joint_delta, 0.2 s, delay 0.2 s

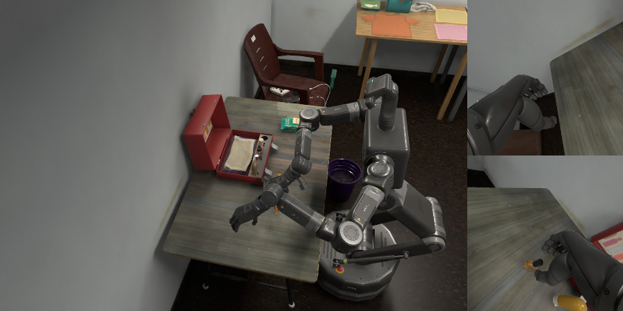R joints 88 -11 -92 82 46 -76 75, 455 218 829, 0 0 -100, 92 39 0, 48, tips 15 16 124, 21 78 125, 4 79 125, -13 79 121, -28 82 110. L joints 84 71 -62 92 66 -75 33, 553 469 952, 0 0 -100, -97 -26 0, 55, tips 15 -12 124, 21 -82 126, 4 -82 125, -13 -83 122, -28 -85 109. Torso joints 213. Base. Camera 335 1354 2257, 19 -68 -71, -97 -24 -4

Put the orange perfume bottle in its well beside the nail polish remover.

R488499491495488508503492t500506500i499497500m499499500r500496500l500496500 L500500500500500500500501t500500500i500500500m500500500r500500500l500501499 B500500500
